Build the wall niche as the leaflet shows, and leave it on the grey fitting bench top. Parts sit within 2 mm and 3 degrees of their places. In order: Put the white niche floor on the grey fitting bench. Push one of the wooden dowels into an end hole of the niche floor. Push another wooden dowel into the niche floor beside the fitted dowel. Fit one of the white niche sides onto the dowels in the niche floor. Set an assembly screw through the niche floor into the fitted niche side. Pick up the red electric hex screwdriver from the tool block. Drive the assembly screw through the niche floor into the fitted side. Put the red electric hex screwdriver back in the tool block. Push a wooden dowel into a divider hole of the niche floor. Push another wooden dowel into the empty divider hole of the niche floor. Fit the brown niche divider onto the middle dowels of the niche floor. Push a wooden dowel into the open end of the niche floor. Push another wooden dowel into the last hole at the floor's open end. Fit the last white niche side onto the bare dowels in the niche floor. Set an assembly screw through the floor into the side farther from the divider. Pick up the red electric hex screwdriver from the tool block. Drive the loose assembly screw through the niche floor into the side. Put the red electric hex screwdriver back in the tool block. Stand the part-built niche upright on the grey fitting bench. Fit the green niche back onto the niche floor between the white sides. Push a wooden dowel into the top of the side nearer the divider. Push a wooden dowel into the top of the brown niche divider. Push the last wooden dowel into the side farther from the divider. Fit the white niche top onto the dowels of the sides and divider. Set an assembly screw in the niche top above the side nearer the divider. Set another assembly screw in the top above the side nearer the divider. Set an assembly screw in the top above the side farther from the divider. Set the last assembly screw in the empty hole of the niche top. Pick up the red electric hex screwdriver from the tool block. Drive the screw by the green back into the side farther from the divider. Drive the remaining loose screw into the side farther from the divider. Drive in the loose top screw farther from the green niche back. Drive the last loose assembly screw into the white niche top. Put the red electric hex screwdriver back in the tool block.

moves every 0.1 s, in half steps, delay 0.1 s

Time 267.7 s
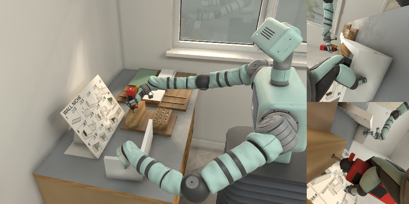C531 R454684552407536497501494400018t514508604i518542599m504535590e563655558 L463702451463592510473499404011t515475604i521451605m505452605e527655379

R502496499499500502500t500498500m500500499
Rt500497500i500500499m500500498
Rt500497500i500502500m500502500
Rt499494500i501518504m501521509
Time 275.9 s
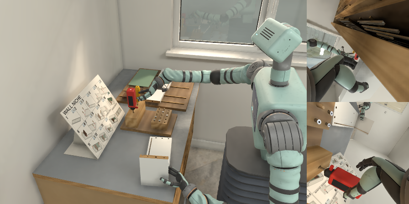C531 R474671553407538499498492400065t513500605i520577605m505578605e587657579 L505708441406470513486500401040t512487604i520435605m506435605e602696373

R512420495488518484500t500510500i500487500m500488500 L544512491e533494498
R514438493486522482500t500510500i500488500m500488500 L531508494e523496500
R519462492484524481500t500511500i500495500m500489500 L517502498e511498499
R521482491482524481500t500510500i500495500m500495500e514430518 Le502500501
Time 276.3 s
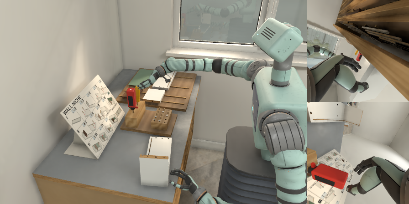C531 R476656552413549508482484403037t513512605i520561605m505563605e588641586 L514711439406469513486500401040t512487604i520435605m506435605e609694372

R523492492482522481500t500500499i500499500e511430513 L501498498
R523494492482522481500t500503499i500494500m500496499e508434508
R523496492482522481500t500504500i500498500m500498500
R525496492484524481500t500504500i500499500m500498500
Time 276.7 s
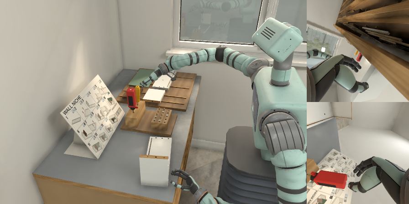C531 R481654551423562516462476411026t513518604i520557605m505557605e591625589 L515711439406469513486500401040t512487604i520435605m506435605e610694372

R523494492484524481500t500500501
R523496492482524481500t500501500
R522496493482524481500
R522494493482524481500m500501500
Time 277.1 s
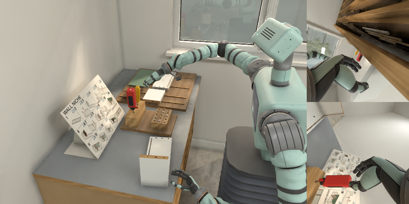C531 R486654550436574520443472422021t513521605i520556605m505555605e593620590 L515711439406469513486500401040t512487604i520435605m506435605e610694372

R522494493482524481500
R522496493484524481500
R520496493484524481500
R520496493485524479500
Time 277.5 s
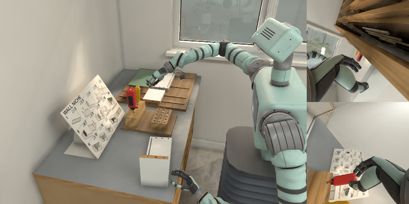C531 R492655549451585520426473438021t513522604i520556605m505556605e594619590 L515711439406469513486500401040t512487604i520435605m506435605e610694372

R522496493485522479500
R522496493484522481500
R522496493484524481500
R522496493482524481500
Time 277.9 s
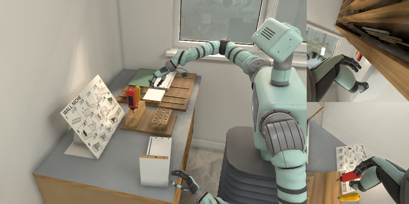C531 R497655548468593517413478456021t513523604i520556605m505556605e593617590 L515711439406469513486500401040t512487604i520435605m506435605e610694372

R522498495484524481500
R520506495484522481500
R518528496484522481500
R515556498486520484500
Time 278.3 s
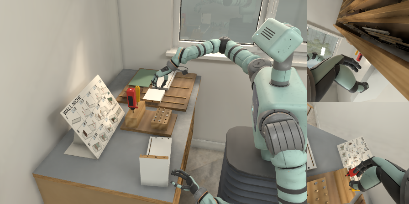C531 R502656547485598509404487475021t513523604i520556605m505556605e593615589 L515711439406469513486500401040t512487604i520435605m506435605e610694372

R509580498490514489500
R502594499495508495500
R499598498497504497500e488544497
R498596499499504498500
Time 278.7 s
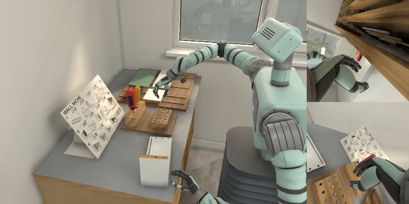C531 R504673546495600502401495487021t513523604i520556605m505556605e591622589 L515711439406469513486500401040t512487604i520435605m506435605e610694372

R501586498499504498500
R501574498499504498500
R500556500
R502534501
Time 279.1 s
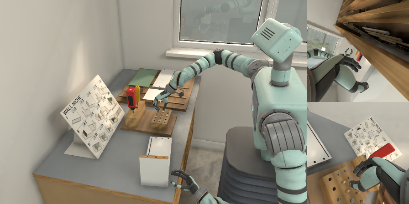C531 R503693546497600500401497490021t513523604i520556605m505556605e588632588 L515711439406469513486500401040t512487604i520435605m506435605e610694372

R502514499498500499500
hold
hold
hold
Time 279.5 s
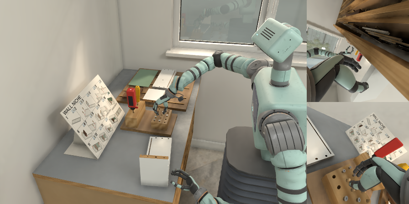C531 R503698546498600499401498490021t513523604i520556605m505556605e588635587 L515711439406469513486500401040t512487604i520435605m506435605e610694372

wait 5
R502512499
R502524499
R501526498
R501522498
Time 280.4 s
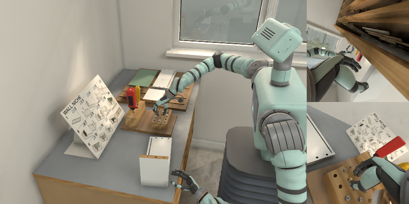C531 R503701546498600500400498490021t513523604i520556605m505556605e588636587 L515711439406469513486500401040t512487604i520435605m506435605e610694372

R502512499
hold
hold
hold
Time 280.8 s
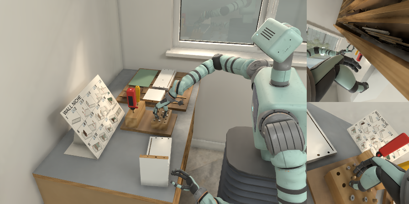C531 R503704546497600500401497490020t513523604i520556605m505555605e587638586 L515711439406469513486500401040t512487604i520435605m506435605e610694372

hold
hold
R500498500
Rm501501500
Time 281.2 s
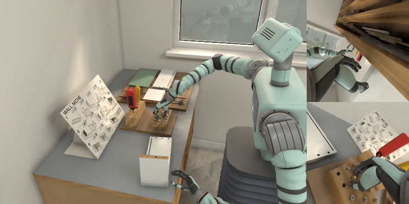C531 R503704546497600500401497490020t513523604i520556605m505555605e587638586 L515711439406469513486500401040t512487604i520435605m506435605e610694372

hold
R501498498
Rm500502501
hold
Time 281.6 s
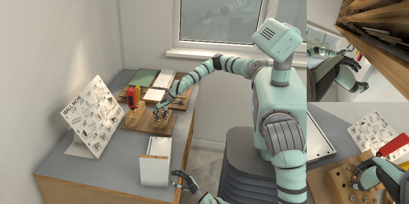C531 R503704546497600500400497490020t513523604i520556605m506555605e587639586 L515711439406469513486500401040t512487604i520435605m506435605e610694372

Rt500503500i500497500m500499501
Rt500505500i500495500m500496500
Ri500495500m500495500
Rt500504500i500495500m500495500
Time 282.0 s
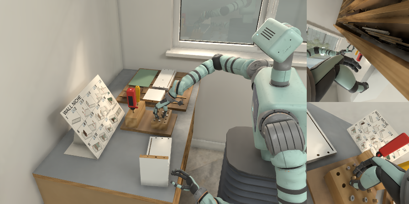C531 R503704546497600500401497490014t513526604i520552605m506552605e587639586 L515711439406469513486500401040t512487604i520435605m506435605e610694372

Rt500504500i500495500m500495500
Rt500504500
Rt500503499
Rt500507498i499496499m499497499
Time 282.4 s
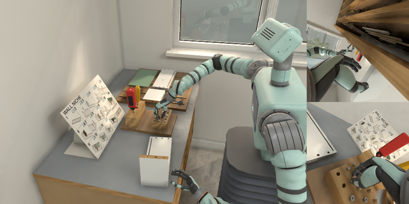C531 R503705546498600500401498490005t513530604i520547606m506547605e587639586 L515711439406469513486500401040t512487604i520435605m506435605e610694372

Rt500501500i500499500m500499500
Rt500504499i499497499m500498499
hold
hold
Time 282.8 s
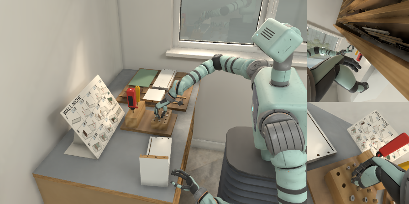C531 R503705546498600500401498490002t513532604i520546605m506545605e587639586 L515711439406469513486500401040t512487604i520435605m506435605e610694372

R502480499
R502462499t501503499
R502450494
R499448481502498501500
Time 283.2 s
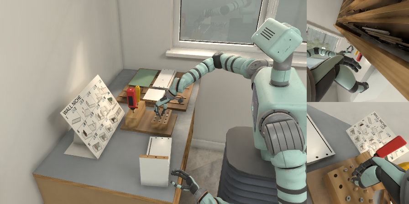C531 R503699546497600500400497490001t513532604i520546605m506545604e588636587 L515711439406469513486500401040t512487604i520435605m506435605e610694372

R494472451502492501500
R490500419500486500500t501504499
R486514405500484500500
R486516403500484500500e447524459
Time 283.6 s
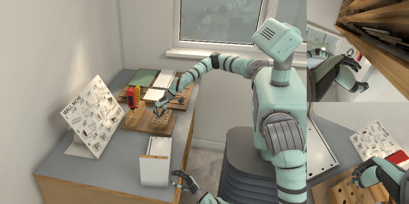C531 R501696533497600500401497483001t513532604i520546605m506545604e583636584 L515711439406469513486500401040t512487604i520435605m506435605e610694372

R486516403500486500500e446522455
R486514403500486500500
R488516404500484500500
R488514406499484502500
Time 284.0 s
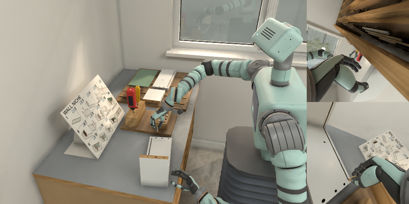C531 R498700512498600500404498472001t513532604i520546605m506545604e571641574 L515711439406469513486500401040t512487604i520435605m506435605e610694372

R488516406499484502500t501503499
R488516406500484500500
R488516406500486500500t501504499i500497499
R487514408499486502500m500499500
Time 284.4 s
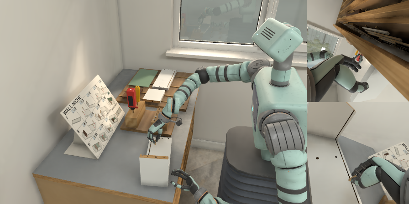C531 R494704490498600500408498460001t513532604i520546605m506545604e561647561 L515711439406469513486500401040t512487604i520435605m506435605e610694372

R489512416499486502500
R492510430500488500500i499497499
R495506449500492500500t501503499e481502456
R496504468499496502500t501502500e489498472
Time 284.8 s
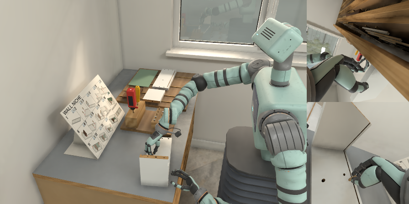C531 R492708473498600500413499452001t513532604i520546605m506545605e554650546 L515711439406469513486500401040t512487604i520435605m506435605e610694372

R500500485499498502500t501501500i499498500e495502486
hold
Rm500501500
R502496501t500501499i500498499
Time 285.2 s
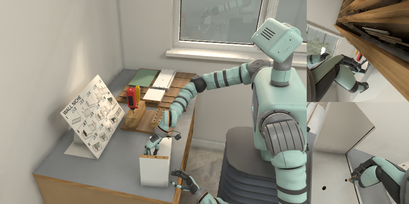C531 R491708470497600500413498450001t513532604i520546606m506545605e553650542 L515711439406469513486500401040t512487604i520435605m506435605e610694372

Rt500501500
hold
Rt500501500i500499500
hold
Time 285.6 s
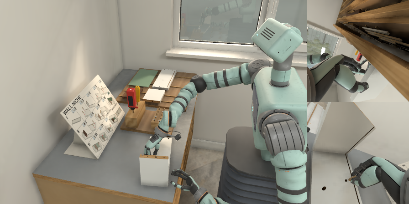C531 R491708470497600500413498450002t513531605i520546605m506546605e553650542 L515711439406469513486500401040t512487604i520435605m506435605e610694372

hold
hold
hold
R503498503
hold
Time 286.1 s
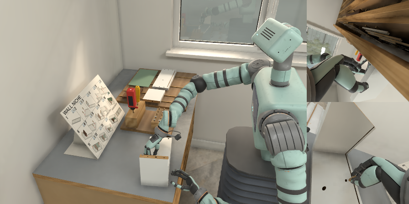C531 R491708470497600500413498450002t513531605i520546606m506546605e553650542 L515711439406469513486500401040t512487604i520435605m506435605e610694372

hold
hold
R502498501496500499500
R504502501494500498500
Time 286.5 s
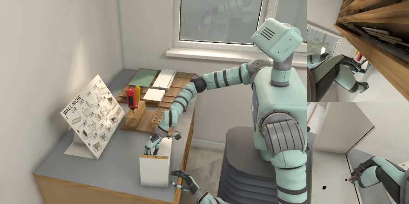C531 R491708470497600500413498450002t513531605i520546606m506546605e553650542 L515711439406469513486500401040t512487604i520435605m506435605e610694372

R504504501494500498500
R504504501494500498500
R504502501494500498500
R504502501494500498500
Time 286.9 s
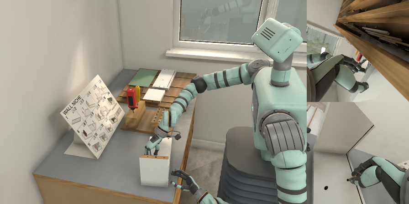C531 R492710470499600495413497450002t513531605i520546606m506546605e554652543 L515711439406469513486500401040t512487604i520435605m506435605e610694372

R502504501
R502506501498500499500
R502504501498498499500
R500502500
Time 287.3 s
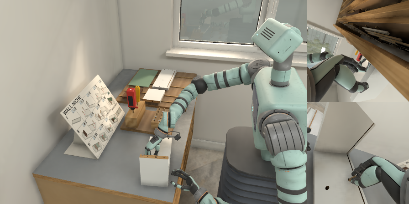C531 R492711470500600493413496450002t513531605i520546606m506546605e554653544 L515711439406469513486500401040t512487604i520435605m506435605e610694372

R500504500
R502506501
hold
hold
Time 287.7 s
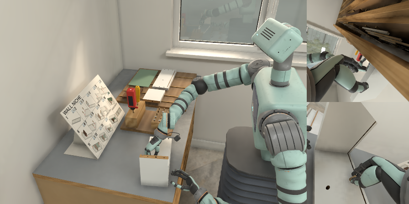C531 R492713469500600493414496450002t513531604i520546606m506546605e554654543 L515711439406469513486500401040t512487604i520435605m506435605e610694372

hold
R504496501
R504494501
R504496501
R504498501
R506502502
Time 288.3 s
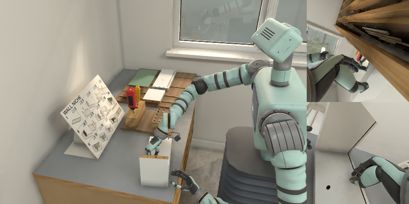C531 R492713469500600493414496450002t513531604i521546606m506546605e554654543 L514711439406469513486500401040t512487604i520435605m506435605e610694372

R504504501
Ri499500499
R504500501i500502500m500501501
Ri500502500
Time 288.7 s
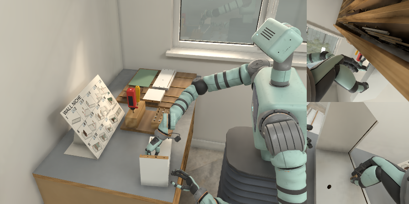C531 R492714469500600493414496450002t513532604i520547606m506546605e555654543 L515711439406469513486500401040t512487604i520435605m506435605e610694372

Ri500500499
R502498501
Ri499499499
hold
R502494501502500501500i499499500
R502492501
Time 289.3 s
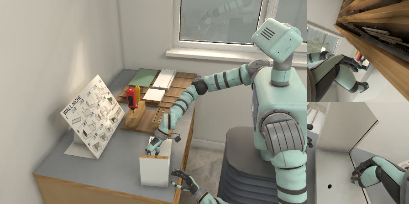C531 R492714470500600493414496450003t513532604i520548605m506547606e555654543 L515711439406469513486500401040t512487604i520435605m506435605e610694372

R502492501i500498500
Rm499500499
R502496501502500499500
R500498500
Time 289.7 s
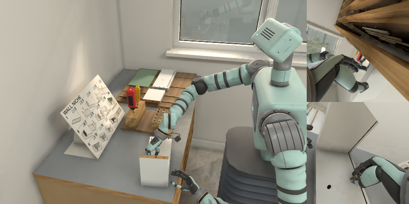C531 R492713469500600494414497450003t513532604i520548605m505548605e554654543 L515711439406469513486500401040t512487604i520435605m506435605e610694372

Ri500498500
R502500501m501500500
R502504501
R502506501
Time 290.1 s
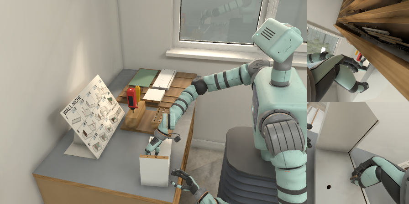C531 R492714469501600495414498450003t513532604i520547606m505547605e554654542 L515711439406469513486500401040t512487604i520435605m506435605e610694372

R502502501502500501500
hold
Ri499499499
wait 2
Rt500493500i500506499m500506500
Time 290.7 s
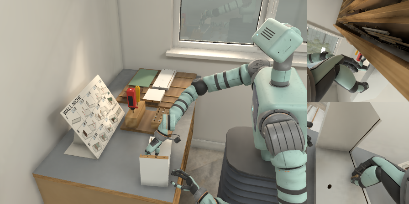C531 R492715469501600495414498450003t513532604i520547605m506547605e554654542 L515711439406469513486500401040t512487604i520435605m506435605e610694372

Rt500489500i500510499m500508500
Ri500511499
Rt500496500i500506500
Ri500501501
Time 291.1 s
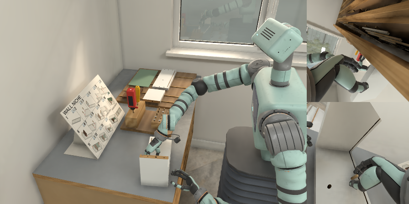C531 R492715469501600495414498450021t513522604i520556604m506555605e554654542 L515711439406469513486500401040t512487604i520435605m506435605e610694372

Rt500501500
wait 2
R502494501
R502486501501502502500
R504478501503502503500
R504478501505500503500
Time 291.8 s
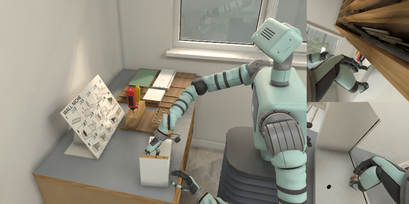C531 R492714469500600496413498450020t513523604i520556605m506555605e554654542 L515711439406469513486500401040t512487604i520435605m506435605e610694372

R502480499505500503500
R502482499
R497486497502500501500
R489490495
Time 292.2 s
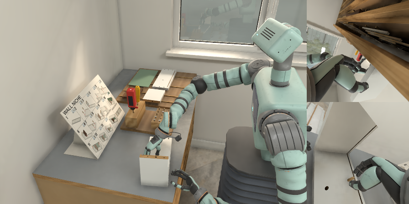C531 R492710469498600499413498450020t513523604i520556605m506555605e553652542 L515711439406469513486500401040t512487604i520435605m506435605e610694372

R484494492
R484500490
R489504493
R497506497
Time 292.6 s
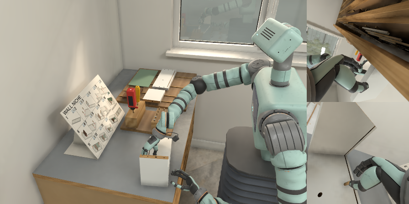C531 R488709467498600500413498450020t513523604i520556605m506555605e552651539 L515711439406469513486500401040t512487604i520435605m506435605e610694372

R501510502
R501514502t500502500
R501514502
R501516502
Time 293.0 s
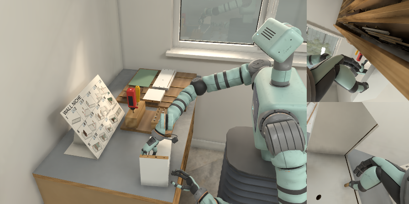C531 R488711467498600500413498450021t513522604i520556605m506555605e552652537 L515711439406469513486500401040t512487604i520435605m506435605e610694372

R500520500t500502500
R500522500
R499520502
Rt501503500
